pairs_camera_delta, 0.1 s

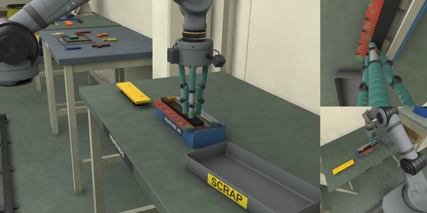R 89 12 1071, 0 94 34, 11 -34 93, 25. Base. Camera 467, 0 -94 -35

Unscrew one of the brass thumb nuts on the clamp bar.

position x=+0 y=+0 z=+0 rotation rx=+0.0 ry=+3.8 rz=+1.4 grip=+10 | base forward=+0 left=+0 turn_left=+0.0
